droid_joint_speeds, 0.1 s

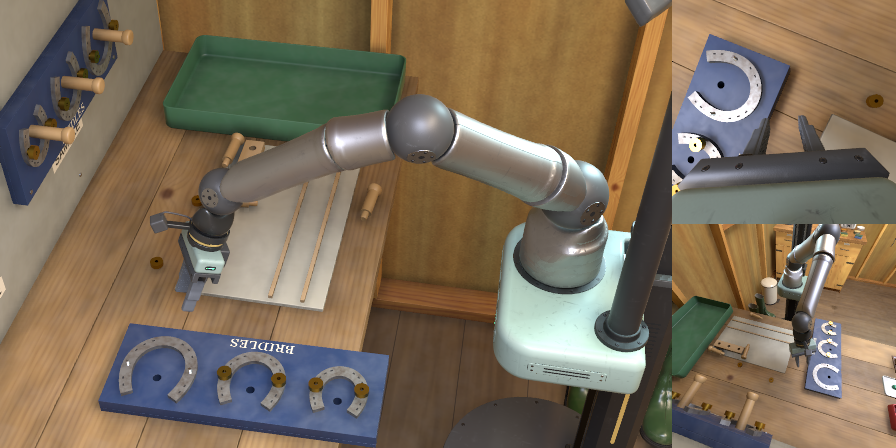R joints -37 48 -33 86 54 40 129, 676 211 79, 31 24 -92, 50 -87 -6, 41. Torso joints 523. Base. Camera 193 1322 1373, 14 -71 -69, -98 -19 0

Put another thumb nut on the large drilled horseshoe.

[0.64, -0.01, 0.36, 0.03, 0.87, -0.29, -1.45, 0.63, -0.005, 0.000, 0.000, 0.00]
